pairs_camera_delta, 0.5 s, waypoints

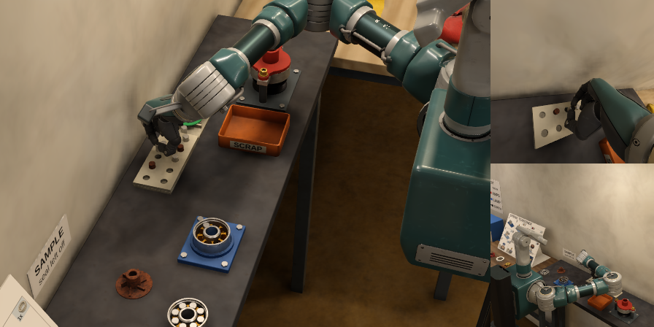R -158 -28 1503, -11 75 65, -59 -58 56, 2, tips 18 34 106, 18 57 108, 7 45 65, -10 41 58, -22 41 52. Camera 1025, 1 -74 -67

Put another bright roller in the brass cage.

position x=+49 y=+47 z=-90 rotation rx=+0.0 ry=-10.7 rz=-9.5 grip=-1 thumb thumb_x=+0 thumb_y=+3 thumb_z=-2 index index_x=+1 index_y=-3 index_z=-2 middle middle_x=+0 middle_y=+0 middle_z=+0 ring ring_x=+0 ring_y=+1 ring_z=-1 little little_x=+0 little_y=+1 little_z=+0
